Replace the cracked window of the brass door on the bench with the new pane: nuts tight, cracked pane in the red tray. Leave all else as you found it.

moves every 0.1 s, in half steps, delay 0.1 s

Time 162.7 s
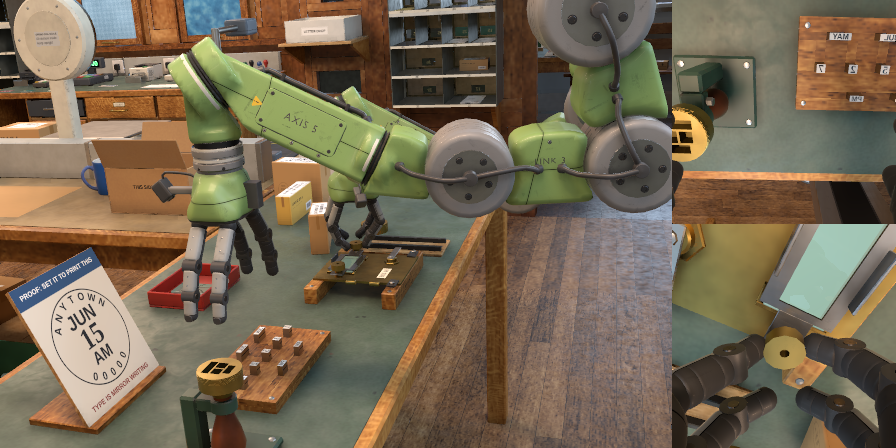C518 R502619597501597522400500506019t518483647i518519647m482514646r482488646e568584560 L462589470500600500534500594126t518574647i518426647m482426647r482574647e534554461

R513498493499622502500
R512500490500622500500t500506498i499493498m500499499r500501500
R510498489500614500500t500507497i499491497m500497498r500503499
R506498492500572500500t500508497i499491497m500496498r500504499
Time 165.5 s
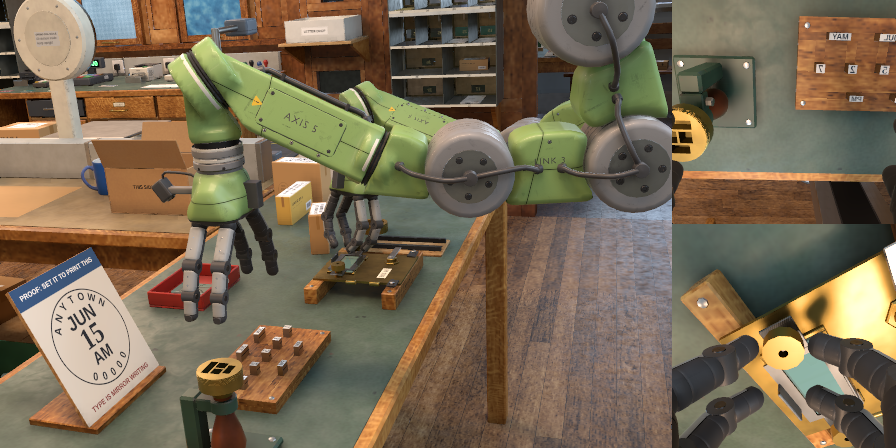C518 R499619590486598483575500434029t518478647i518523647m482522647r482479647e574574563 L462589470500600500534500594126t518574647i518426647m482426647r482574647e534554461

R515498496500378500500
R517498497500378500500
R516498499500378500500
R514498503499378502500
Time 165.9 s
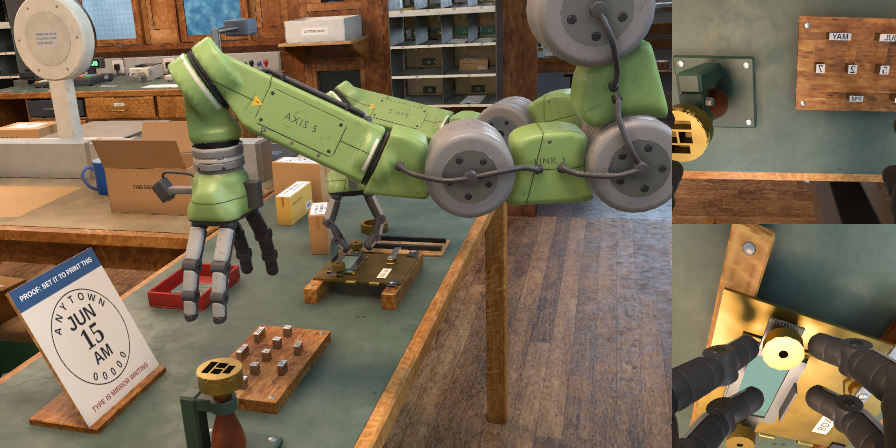C518 R502619590504597478599500515029t518478647i518523647m482522647r482479647e568565566 L462589470500600500534500594126t518574647i518426647m482426647r482574647e534554461

R514498507499378502500
R513498509500378500500
R510498512500378500500
R508498511500386500500e493490487
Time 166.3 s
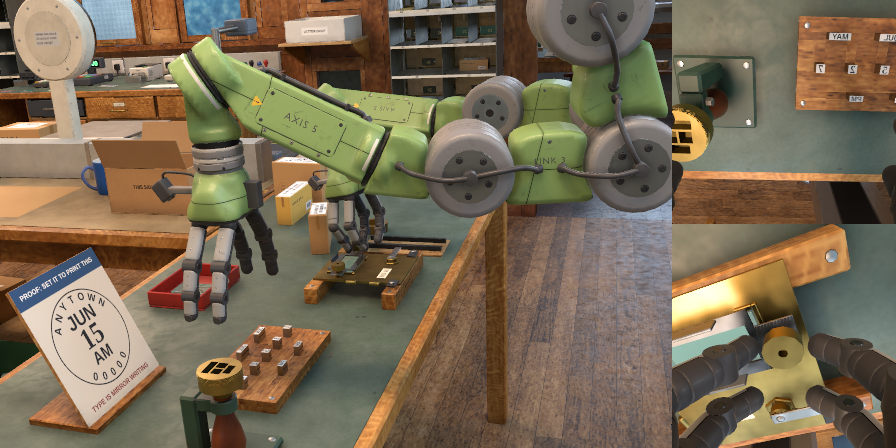C518 R505618591519597488550500586029t518478647i518523647m482522647r482479647e563556566 L462589470500600500534500594126t518574647i518426647m482426647r482574647e534554461

R504498506500428500500e498502490
R501498503500472500500
R502500501
hold
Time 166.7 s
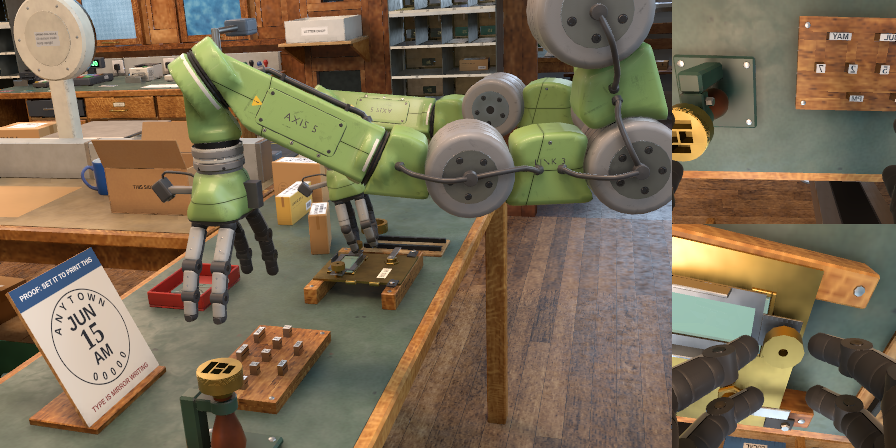C518 R505618593522597498509500600029t518478647i518523647m482522647r482479647e563555565 L462589470500600500534500594126t518574647i518426647m482426647r482574647e534554461

Rt500503500i500496500m500497500r500503500
R503498499500504500500t500505500i500494500m500495500r500505500
R504498497501514503500t500505500i500494500m500495500r500505500
R501500494501554503500t500502499i500496499m500497499r500503499
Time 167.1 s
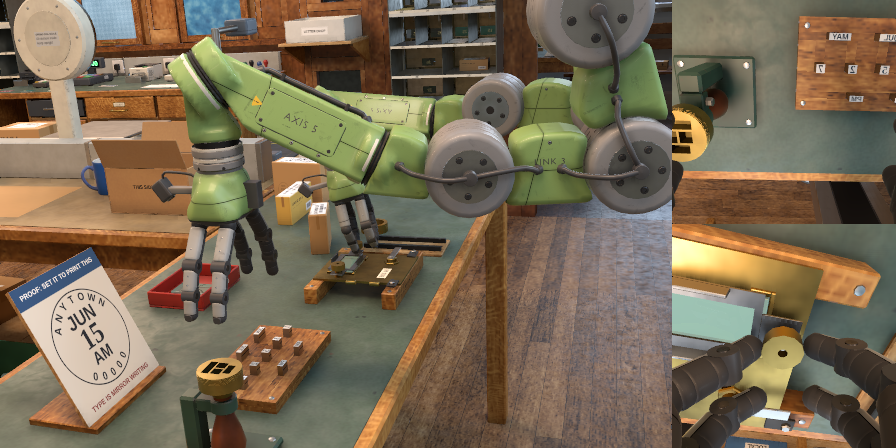C518 R505619593522598497513500599022t518481647i518519647m482518647r482482647e563555565 L462589470500600500534500594126t518574647i518426647m482426647r482574647e534554461

R498500490500596500500t500510496i500485494m500486495r500513495
R495500488500618500500t500517493i500474488m500476489r500523489
R492498489500622500500t500521491i500471485m500474487r500526487
R491498491500622500500t500521491i500471486m500482491r500518491
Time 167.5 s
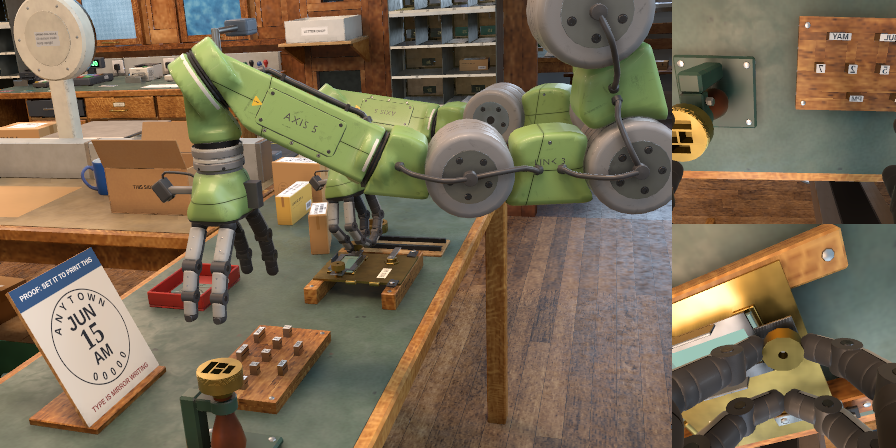C518 R504619591515598485571500570018t518483646i518517646m482505642r482494642e564559566 L462589470500600500534500594126t518574647i518426647m482426647r482574647e534554461

R489498495499622502500t501518492i500473487m500486493r500514493
R488498496499622502500t501516493i500476489m500489495r500511495
R489498499500622500500t501514495i500479492m500492497r500508497
R489498504500622500500t500512495i500481492m500494497r500507497
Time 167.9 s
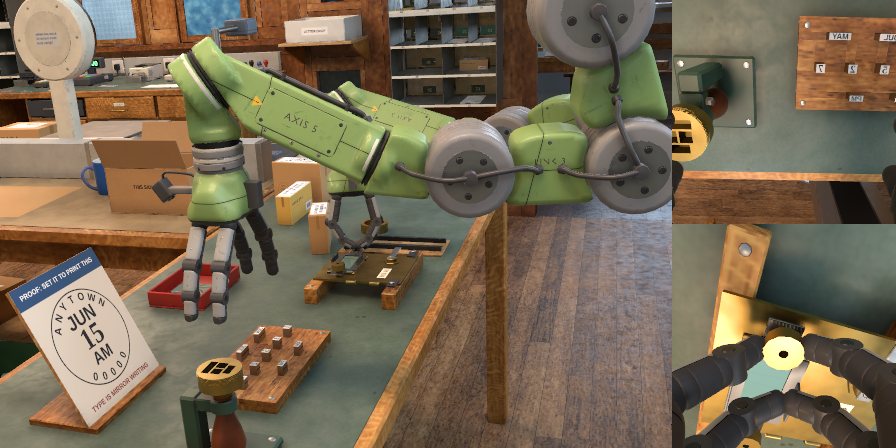C518 R500619589495598479598500478017t519483646i518517646m482505643r482494642e570572566 L462589470500600500534500594126t518574647i518426647m482426647r482574647e534554461

R490498506500622500500t500511496i500482493m500495498r500505498
R491498509500622500500t500510496i500484494m500497498r500504498
R492498512500624500500t500509497i500486495m500498499r500502499
R496498513499624502500i500487496m500499500r500501500e516522486
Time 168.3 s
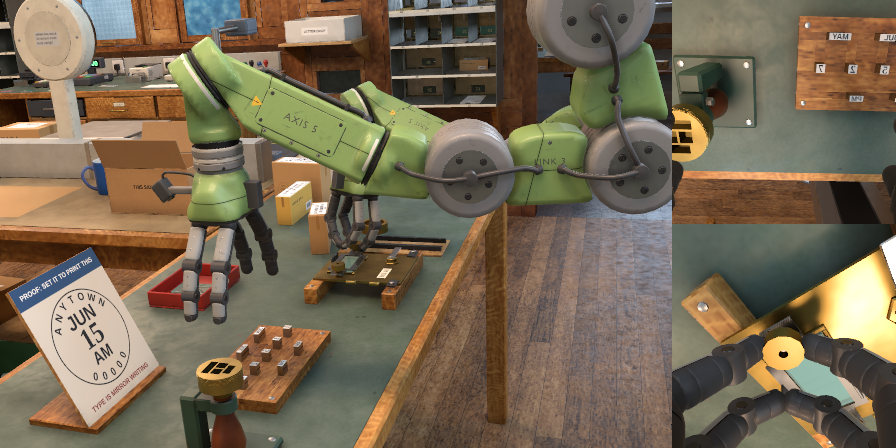C518 R498619592480598490545500411018t519483646i518517647m482506643r482494643e575581562 L462589470500600500534500594126t518574647i518426647m482426647r482574647e534554461

R498498513499622502500t500508497e513514482
R502498514500622500500i500487496m500499500r500501500
R504498513500622500500t500507498i500488496r500501500
R507500513500622500500i500489496m500501500r500499500
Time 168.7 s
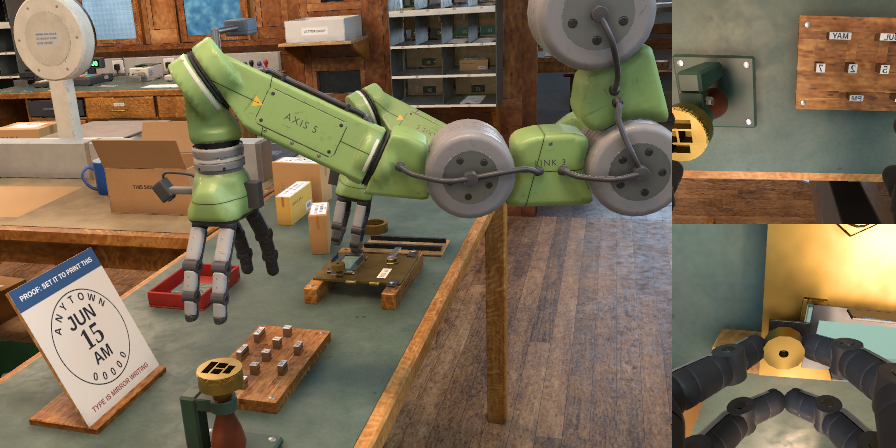C518 R498619595479597507469500405018t518483646i518518647m482507643r482493643e577583560 L462589470500600500534500594126t518574647i518426647m482426647r482574647e534554461

R510500512499624502500t500506498i500490496
R513498509499622502500t500505498i500491497m500502501r500498501
R514498507500622500500i500492497m500502501r500497501
R516500504500622500500m500502501r500498501
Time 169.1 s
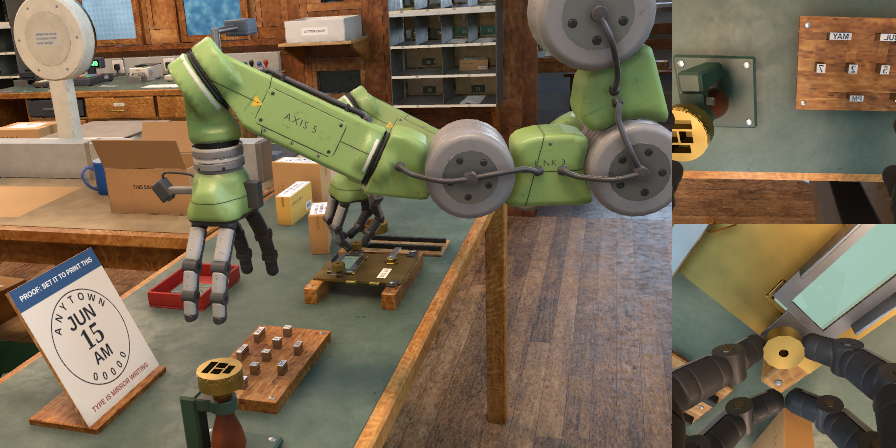C518 R500619597494597522403500475019t518483647i518518647m482509644r482491644e573584559 L462589470500600500534500594126t518574647i518426647m482426647r482574647e534554461

R515500501500622500500
R514498498500622500500t500507497i500490496m500499499r500502499e465474512 Le497502501
R514498494499622502500t500508497i500488496m500497498r500504498
R513500491499622502500t500510497i500487496m500495498r500505498
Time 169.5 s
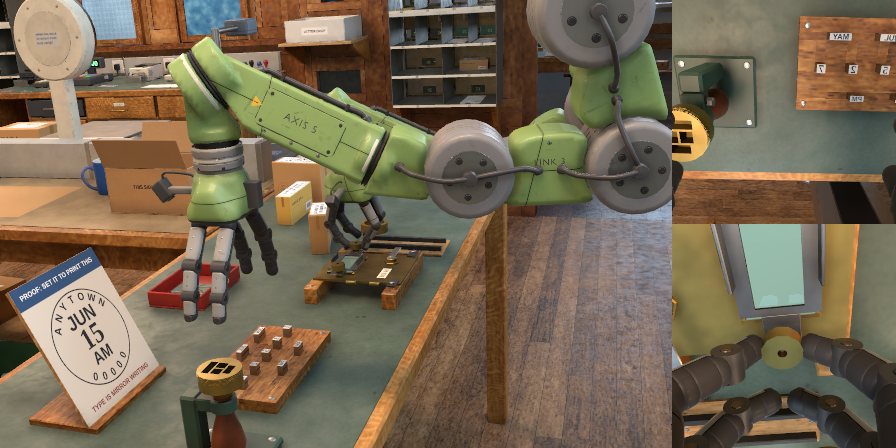C518 R504619597513597518419499559019t518482646i518517646m482508644r482492644e566580561 L462589470500600500534500594126t518574647i518426647m482426647r482574647e534554461

R512500490500614500500t500511496i501485495m500494498r500506498
R507498495498572499500t500512496i501484494m500494498r500505498
Rt500511496i501486494m500496498
R503498499500504500500t500510496i501487495m500498499r500502499
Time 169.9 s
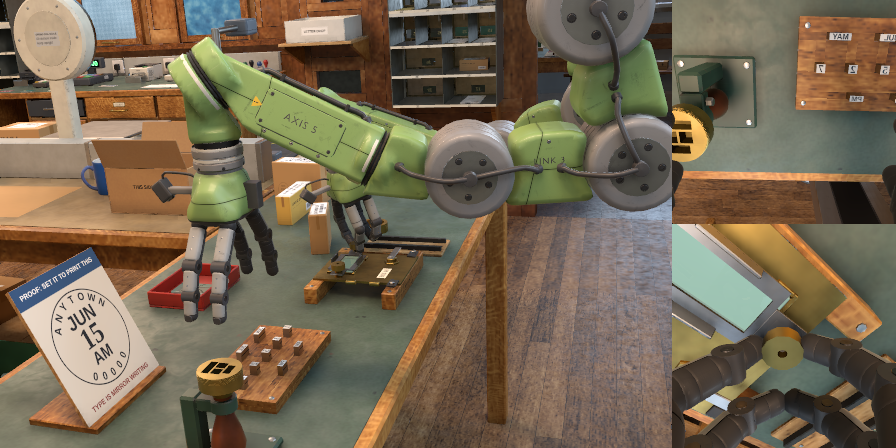C518 R505619595521598508462500592018t518482647i518516647m482506643r482494643e563574563 L462589470500600500534500594126t518574647i518426647m482426647r482574647e534554461

Rt500509497i501489496m500499500r500501500
Rt500508497i501490496m500501500r500499500
Rt500506498i500492498
R504498500499496502500t500502500i500497500m500499500r500501500
R504498502499486502500t500499500i500501500m500499500r500501500
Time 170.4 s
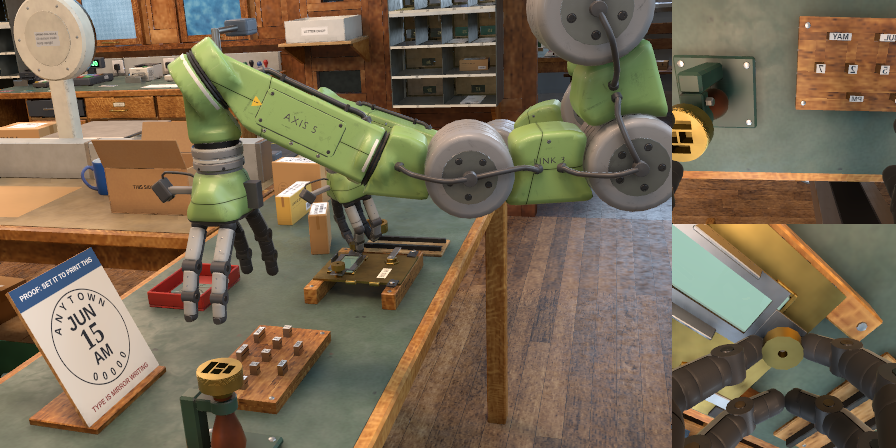C518 R505619595521597509462500592019t518482647i518517647m482507643r482492643e563574563 L462589470500600500534500594126t518574647i518426647m482426647r482574647e534554461

R500498504500446500500t500499500m500501500r500499500
R496500509500404500500t500498500i500501500m500502500r500498500
R494500508502384501500t500498500i500502500m500503500r500497500
R490498506502378501500t500496499i500504499m500504500r500496500
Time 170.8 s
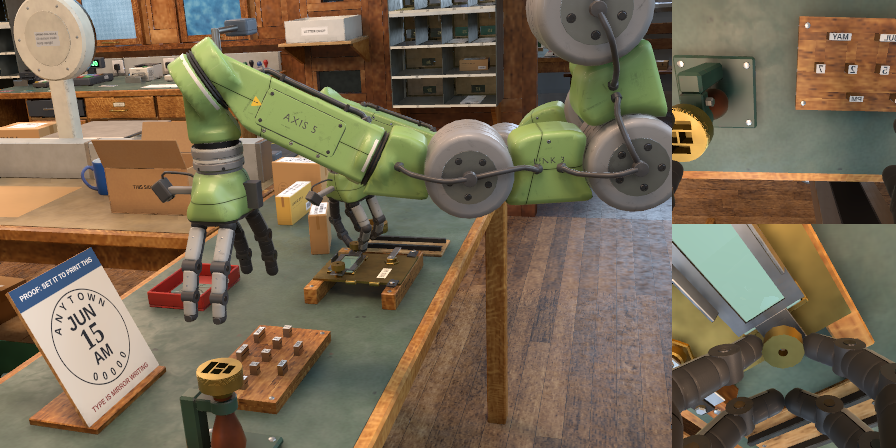C518 R504619596516598515431500572023t518480647i518519647m482508643r482492643e565576562 L462589470500600500534500594126t518574647i518426647m482426647r482574647e534554461

R487498503500378500500t500497499
R487498500500380500500t500499500i500502500m500505501r500495501
R487500498500378500500m500507502r500493502
R488500496500380500500m500508502r500492502
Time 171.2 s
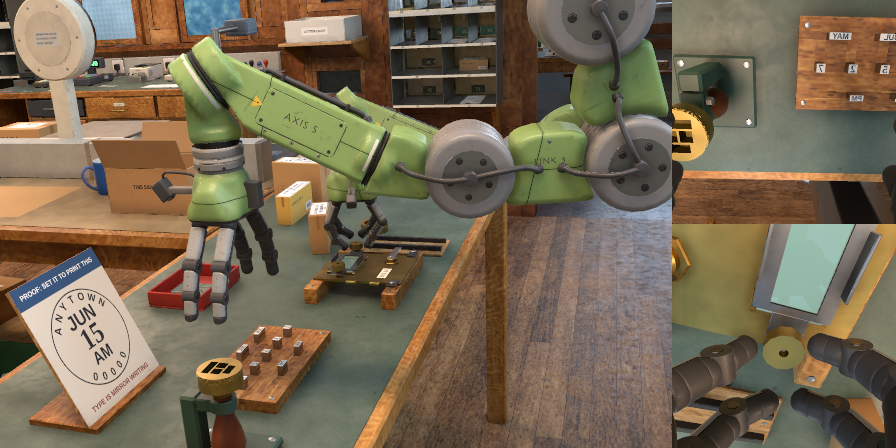C518 R500619597495598522402500481030t518477646i518523647m482513644r482487644e574580559 L462589470500600500534500594126t518574647i518426647m482426647r482574647e534554461

R490500493500378500500i500499500m500507502r500493502
R494498490500380500500
R496498487502378501500m500503501r500497501
R498498486502378501500
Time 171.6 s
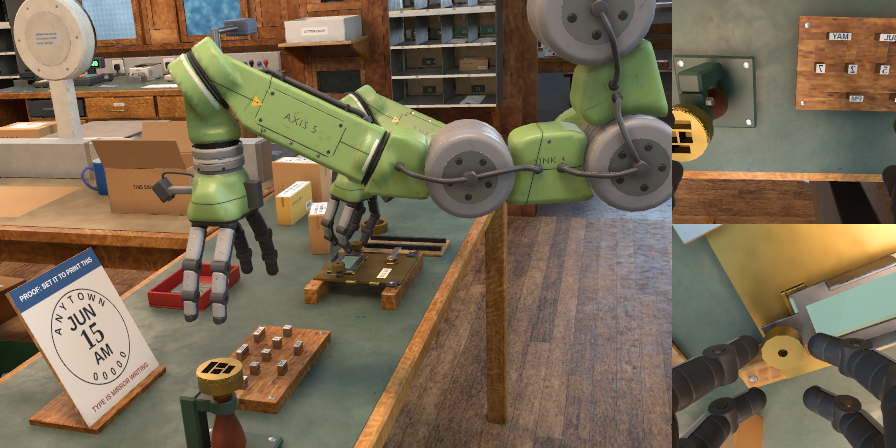C518 R498619595481598510452500412029t518478647i518522647m482521646r482479646e578580559 L462589470500600500534500594126t518574647i518426647m482426647r482574647e534554461

R501500485500378500500
R503498486500378500500
R506498487500378500500
R510498489500378500500
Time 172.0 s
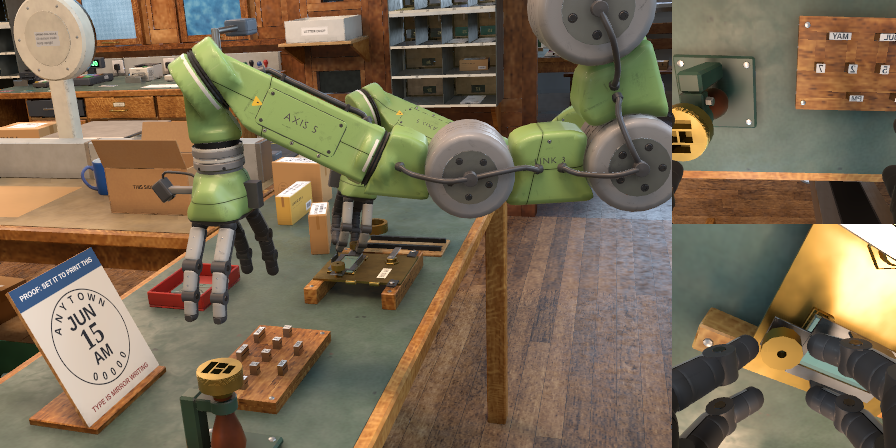C518 R497619592478597494528500404029t518478647i518522647m482522646r482478646e577577561 L462589470500600500534500594126t518574647i518426647m482426647r482574647e534554461

R513500488500378500500
R513498491500378500500
R516498495500378500500
R516498499500378500500
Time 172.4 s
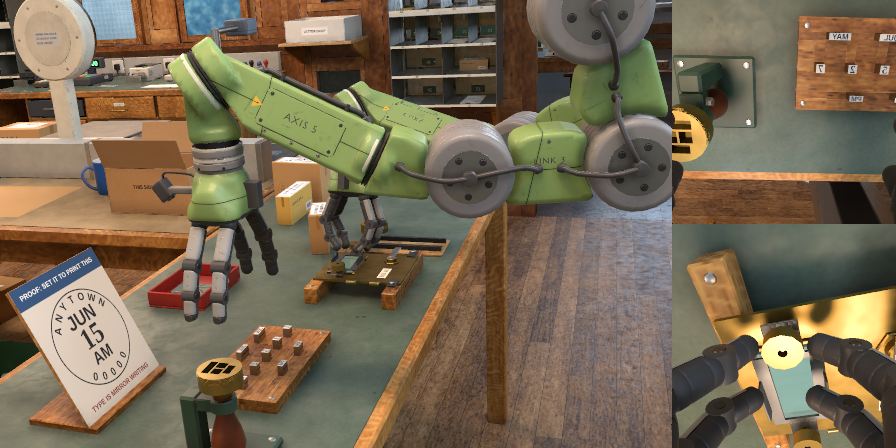C518 R500619589494597479596500471029t518478647i518522647m482522646r482478646e570568566 L462589470500600500534500594126t518574647i518426647m482426647r482574647e534554461

R515498501500378500500
R514498503502378501500
R515498505502378501500
R513498509500378500500
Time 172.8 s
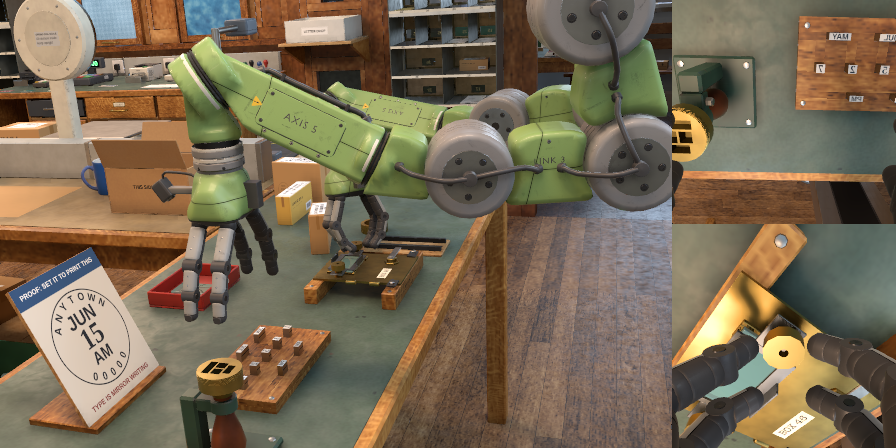C518 R503619590512598482583500556029t518478647i518522647m482522646r482478646e565559566 L462589470500600500534500594126t518574647i518426647m482426647r482574647e534554461

R510498512500378500500
R507498513500386500500e492486489
R505500507500428500500
R504500502500472500500
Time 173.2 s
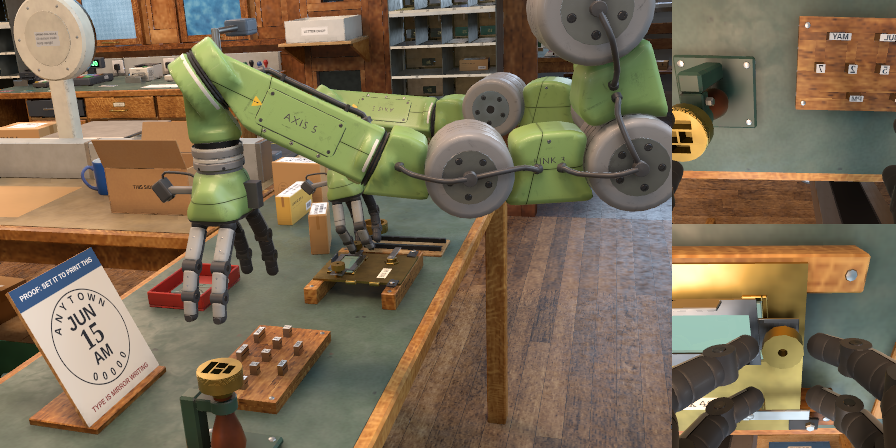C518 R505619593521598495522500598029t518478647i518522647m482522646r482478646e563555565 L462589470500600500534500594126t518574647i518426647m482426647r482574647e534554461

hold
hold
R500498500500504500500t500503500i500497500m500498500r500502500
R499496497500516500500t500506500i500494500m500495500r500504500
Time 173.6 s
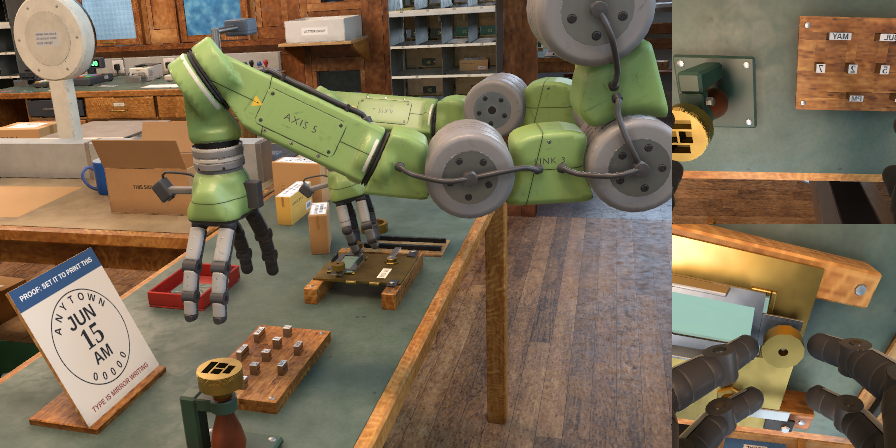C518 R505619593522598498510500600028t518478647i518522647m482522646r482478646e563555565 L462589470500600500534500594126t518574647i518426647m482426647r482574647e534554461

R499498493500556500500r500504500
R499500488500596500500t500504500i500496500m500495500r500504500
R497500487500616500500t500505498i500492497m500494498r500506498
R494498490500622500500t500513494i500481492m500484493r500516493
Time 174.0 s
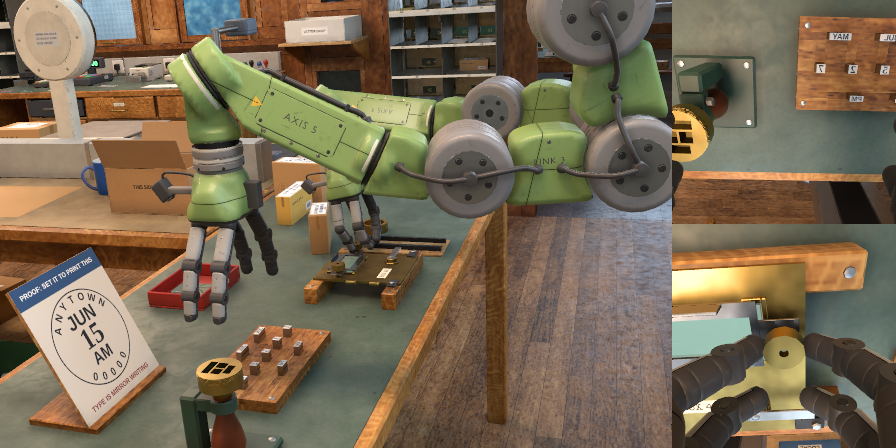C518 R504619591519598488555500584021t518482647i518519647m482516646r482483646e564559566 L462589470500600500534500594126t518574647i518426647m482426647r482574647e534554461

R491498491500622500500t500518491i500473487m500478489r500523489
R489498495499622502500t500516493i500477490m500485493r500515493
R488498496499622502500i500477490m500491496r500509497
R489498499500622500500t500515495i500478491m500492497
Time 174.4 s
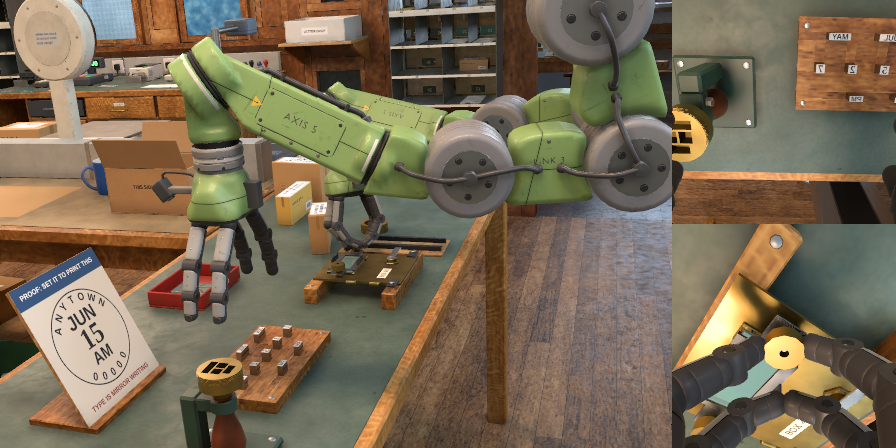C518 R502619590502597478599500510018t518484646i518517646m482506642r482494641e568569566 L462589470500600500534500594126t518574647i518426647m482426647r482574647e534554461

R487498503500622500500t500514494m500493497r500507497
R488498505500622500500t500514495i500480492m500494498r500506498
R491498509500622500500t500511496i500483494m500496499r500503499
R493498510500622500500t500510497i500485495m500498500r500501500
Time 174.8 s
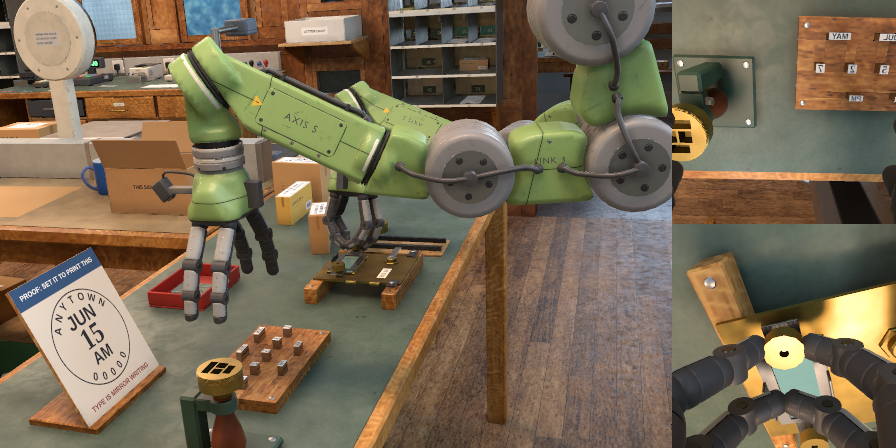C518 R498619591484597484571500429018t518483647i518517647m482506642r482494642e574578563 L462589470500600500534500594126t518574647i518426647m482426647r482574647e534554461

R495498511500622500500t500509497i500487495m500499500r500499500
R498498513500622500500t500507497i500489496m500502500r500498500
R502498514500622500500t500506498i500491497m500504501r500496501
R504498513500624500500t500505498i500493498m500505502r500496502
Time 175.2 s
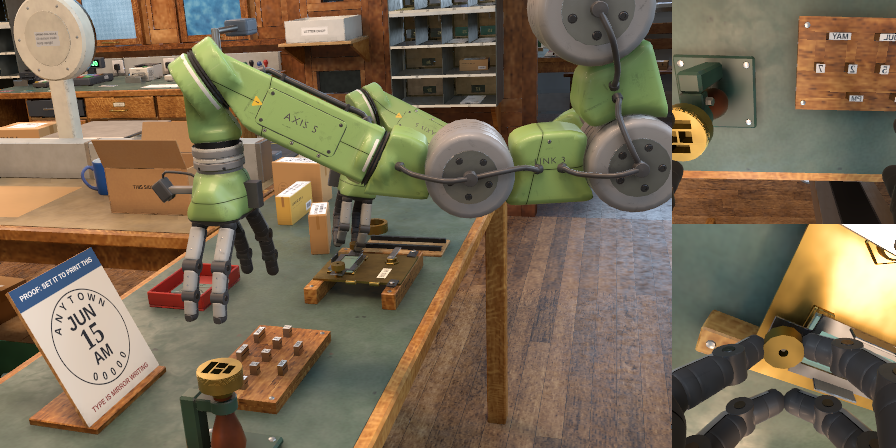C518 R497619594478597502491500400019t518483647i518518647m482507643r482492643e577583560 L462589470500600500534500594126t518574647i518426647m482426647r482574647e534554461

R507498513500624500500t500506498i500491497m500502501r500498501
R508498511500622500500t500508497i500488496m500498499r500502499
R512498508500622500500
R514498507500622500500t500509497m500497499r500503499
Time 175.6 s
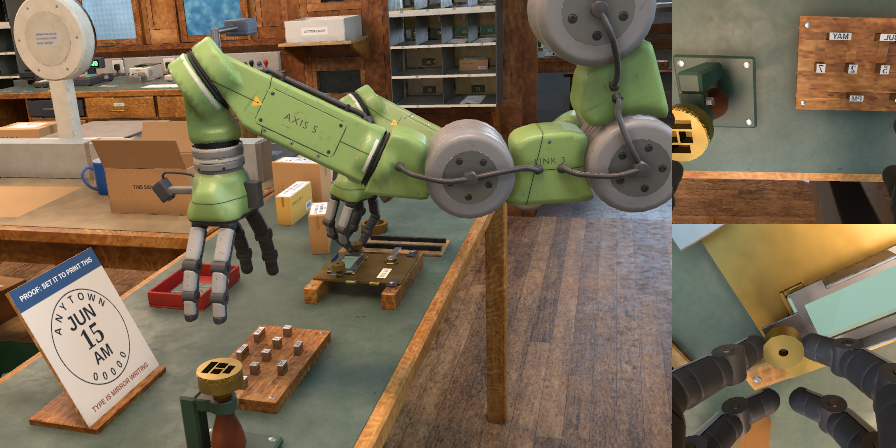C518 R499619597488598518417500445019t518483647i518517647m482509644r482490644e574584559 L462589470500600500534500594126t518574647i518426647m482426647r482574647e534554461

R516498504500622500500
R515498501500622500500i500488496
R515498496500622500500
R514498494500624500500t500508497i499490496m500501500r500499500
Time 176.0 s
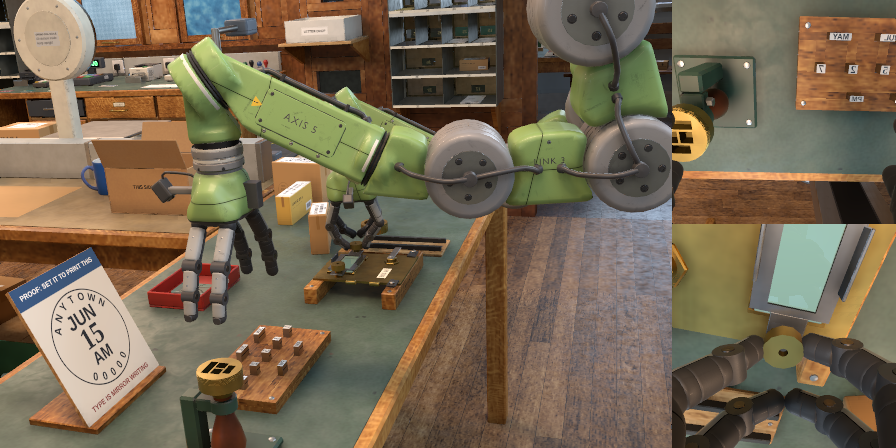C518 R502619597506598521405500530019t518483647i518517647m482508643r482492643e567582561 L462589470500600500534500594126t518574647i518426647m482426647r482574647e534554461

R513498493500622500500t500507498i499491497m500502501r500498501
R510498489500614500500i499492497m500503501r500497501
R508498493500572500500i499492498m500501501r500498501
R504498497500528500500i499492497
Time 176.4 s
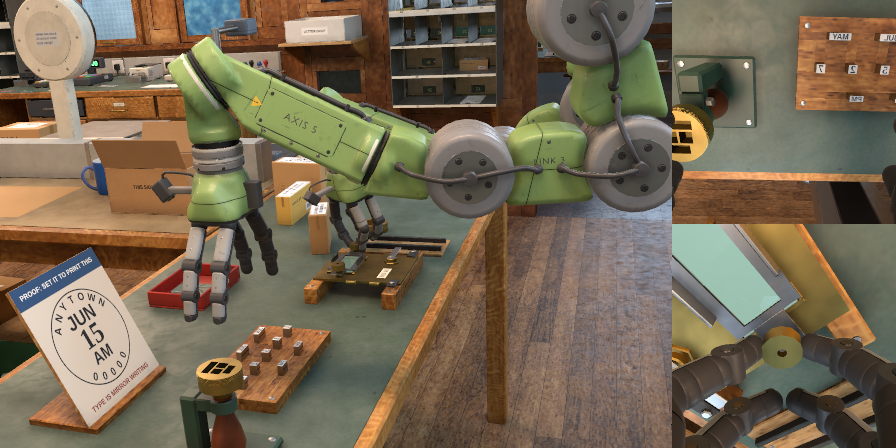C518 R505619595520597510458500591019t518482647i518517647m482509644r482490644e563574563 L462589470500600500534500594126t518574647i518426647m482426647r482574647e534554461

Ri499492497
Rt501506497m500501500r500499500
R503498499499498502500t501505498i499495498
R502498501499496502500t500502500i500498500
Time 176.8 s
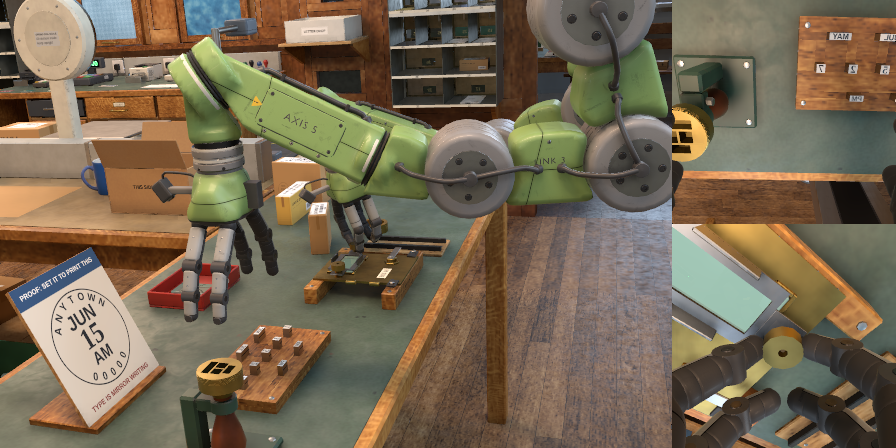C518 R505619595521597508463500593019t518482647i518517647m482509644r482490644e563574563 L462589470500600500534500594126t518574647i518426647m482426647r482574647e534554461

R501498503500486500500t499499500i500501500
R499498506500446500500t499499500i500501500m500501500r500499500
R496500509500404500500t500498500i500502500m500502500r500498500
R492500507500382500500t500498500i500503500m500503500r500497500
